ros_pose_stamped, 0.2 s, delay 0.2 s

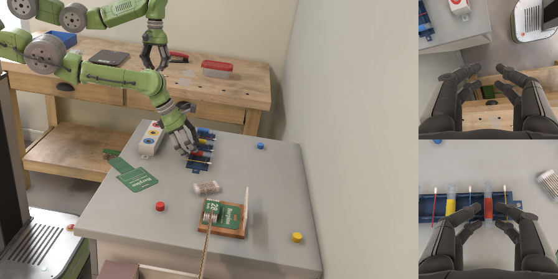R 711 -87 41, 58 -1 -82, -1 -100 0, 24, tips 18 -20 147, 18 20 147, -18 21 146, -18 -20 147. L 496 245 176, 8 -14 -99, -97 22 -11, 25, tips 18 21 147, 18 -20 147, -18 -20 147, -18 20 147. Base. Camera 831 -1124 679, -5 87 -50, 99 13 11
right_pose: {position: {x: 0.7108, y: -0.0871, z: 0.0411}, orientation: {x: 0.953, y: -0.002, z: 0.303, w: 0.002}}
right_gripper: {position: 0.0243}
right_thumb: {thumb_x: 0.0185, thumb_y: -0.0202, thumb_z: 0.1469}
right_index: {index_x: 0.0184, index_y: 0.0202, index_z: 0.1469}
right_middle: {middle_x: -0.0184, middle_y: 0.0206, middle_z: 0.1465}
right_ring: {ring_x: -0.0184, ring_y: -0.0203, ring_z: 0.1467}
left_pose: {position: {x: 0.4958, y: 0.2447, z: 0.1763}, orientation: {x: 0.618, y: -0.782, z: 0.077, w: 0.013}}
left_gripper: {position: 0.0250}
left_thumb: {thumb_x: 0.0184, thumb_y: 0.0207, thumb_z: 0.1466}
left_index: {index_x: 0.0184, index_y: -0.0203, index_z: 0.1469}
left_middle: {middle_x: -0.0184, middle_y: -0.0203, middle_z: 0.1469}
left_ring: {ring_x: -0.0184, ring_y: 0.0202, ring_z: 0.1469}
base: {forward: 0.0000, left: 0.0000, turn_left: 0.000}

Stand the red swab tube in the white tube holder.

right_pose: {position: {x: 0.7120, y: -0.0870, z: 0.0422}, orientation: {x: 0.953, y: 0.001, z: 0.302, w: 0.001}}
right_gripper: {position: 0.0232}
right_thumb: {thumb_x: 0.0185, thumb_y: -0.0192, thumb_z: 0.1469}
right_index: {index_x: 0.0184, index_y: 0.0192, index_z: 0.1469}
right_middle: {middle_x: -0.0184, middle_y: 0.0207, middle_z: 0.1465}
right_ring: {ring_x: -0.0184, ring_y: -0.0193, ring_z: 0.1467}
left_pose: {position: {x: 0.4959, y: 0.2447, z: 0.1763}, orientation: {x: 0.617, y: -0.783, z: 0.078, w: 0.013}}
left_gripper: {position: 0.0255}
left_thumb: {thumb_x: 0.0184, thumb_y: 0.0206, thumb_z: 0.1467}
left_index: {index_x: 0.0184, index_y: -0.0207, index_z: 0.1470}
left_middle: {middle_x: -0.0184, middle_y: -0.0207, middle_z: 0.1470}
left_ring: {ring_x: -0.0184, ring_y: 0.0206, ring_z: 0.1470}
